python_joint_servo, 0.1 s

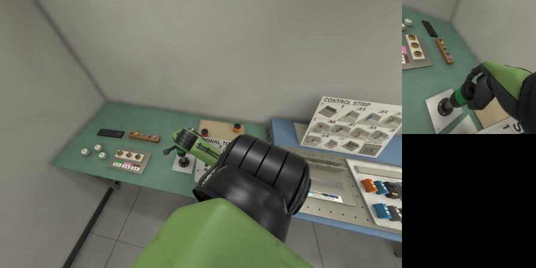R joints -10 22 131 -90 39, 403 -274 211, 0 0 -100, 88 -48 0, 21, tips -2 22 123, 26 72 125, 6 45 69, -10 41 62. Torso joints 829. Base. Head -52 54. Camera 95 -58 814, 36 -46 -81, -79 -61 0
arm.servo_j([-0.166, 0.390, 2.281, -1.566, 0.677])
arm.gripper.move(0.021)
arm.move_thumb(-0.002, 0.022, 0.123)
arm.move_index(0.026, 0.072, 0.125)
arm.move_middle(0.006, 0.045, 0.069)
arm.move_ring(-0.010, 0.041, 0.062)
torso.move(0.829)
base.move(0.000, 0.000, 0.000)
head.move(-0.909, 0.942)

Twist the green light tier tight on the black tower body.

arm.servo_j([-0.164, 0.395, 2.283, -1.576, 0.686])
arm.gripper.move(0.010)
arm.move_thumb(0.019, 0.032, 0.122)
arm.move_index(0.016, 0.062, 0.123)
arm.move_ring(-0.010, 0.041, 0.061)
head.move(-0.906, 0.942)
